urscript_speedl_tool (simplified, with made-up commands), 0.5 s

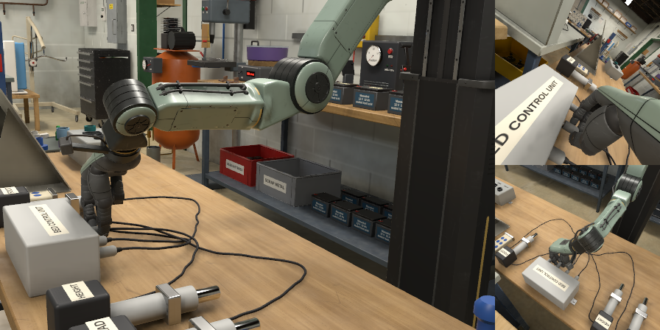R -259 347 966, -1 100 -1, -48 0 88, 9, tips 18 41 148, 30 71 150, 7 68 150, -13 51 67. Base. Camera 397, 1 23 97, 100 -3 0

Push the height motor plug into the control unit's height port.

speedl(in_tool([0.035, -0.003, -0.002, -0.01, -0.02, 0.02]), a=5)
rq_move(255)
set_thumb([0.000, 0.000, 0.000])
set_index([0.000, 0.000, 0.000])
set_middle([0.000, 0.000, 0.000])
set_ring([0.000, 0.000, 0.000])
set_base([0.000, 0.000, 0.000])
